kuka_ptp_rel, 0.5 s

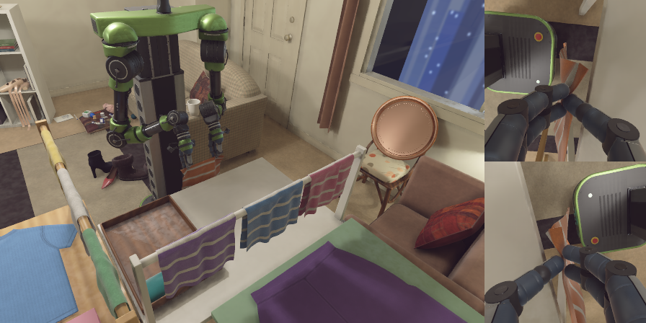R joints -42 -21 142 -28 -92 -141, 308 -82 95, -1 0 -100, -100 9 1, 0, tips 0 -10 145, 12 6 147, -12 6 147. L joints -40 -22 143 -24 -88 -146, 308 85 95, -1 -1 -100, 100 0 -1, 0, tips 0 6 146, 12 -4 148, -12 -5 147. Torso joints 551. Base. Camera 1388 -613 1004, -63 51 -59, 60 80 5

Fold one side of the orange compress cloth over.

R: PTP_REL {A1 9.84, A2 12.71, A3 -6.16, A4 5.84, A5 -4.24, A6 -9.98}
R: GRIP(0.5)
L: PTP_REL {A1 9.56, A2 13.12, A3 -6.36, A4 5.97, A5 -5.28, A6 -9.64}
